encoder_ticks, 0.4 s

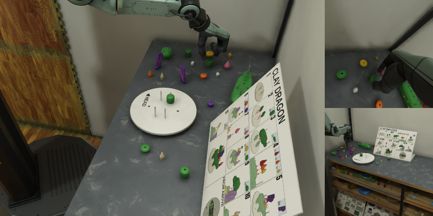R joints 15 32 50 16 -49 -27, 762 -125 58, -1 0 -100, 100 9 -1, 21, tips 20 29 149, 20 84 150, 8 52 89, -13 49 79. Torso joints 778. Base. Camera 251 -992 715, 24 68 -69, 94 -34 -1
2223,2418,2616,2231,1494,1737,21,20,29,149,20,84,150,8,52,89,-13,49,79,778,0,0,2048

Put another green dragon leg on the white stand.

2223,2438,2530,2251,1559,1710,21,20,28,149,20,84,150,8,53,89,-14,48,80,778,0,0,2048
